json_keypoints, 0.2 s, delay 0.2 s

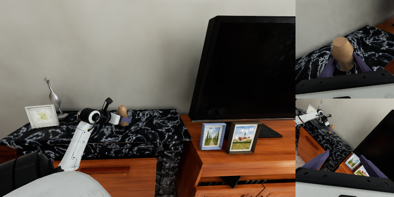R 390 -96 233, 42 86 -29, 86 -28 43, 128. L 424 540 68, 78 23 -59, 29 -96 1, 67. Camera 137 63 470, 66 62 -43, 68 -73 0
{"right": {"points": [338.9, -199.1, 267.6, 326.4, -75.4, 201.1, 453.4, -116.8, 264.9]}, "left": {"points": [330.9, 512.6, 138.9, 436.3, 498.1, 68.5, 411.5, 581.5, 67.9]}}

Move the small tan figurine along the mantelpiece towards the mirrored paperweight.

{"right": {"points": [338.8, -199.2, 267.6, 326.3, -75.5, 201.1, 453.3, -116.9, 264.9]}, "left": {"points": [286.6, 559.9, 126.8, 388.9, 564.2, 55.4, 363.1, 627.6, 55.1]}}
